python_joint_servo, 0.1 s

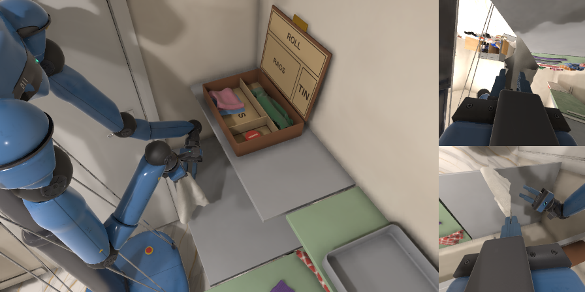R joints -29 -8 137 7 -108 -155, 360 -29 343, 25 28 -93, -16 96 24, 2. L joints 7 16 50 51 -106 52, 396 88 145, -40 -81 -43, 90 -44 0, 28. Torso joints 839. Base. Camera 303 -669 1196, 20 63 -75, 93 -36 -5
right.servo_j([-0.506, -0.139, 2.393, 0.128, -1.887, -2.698])
right.gripper.move(0.002)
left.servo_j([0.130, 0.275, 0.875, 0.898, -1.857, 0.910])
left.gripper.move(0.028)
torso.move(0.839)
base.move(0.000, 0.000, 0.000)

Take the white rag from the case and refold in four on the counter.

right.servo_j([-0.505, -0.138, 2.392, 0.128, -1.887, -2.700])
right.gripper.move(0.000)
left.servo_j([0.131, 0.218, 0.932, 0.954, -1.848, 0.942])
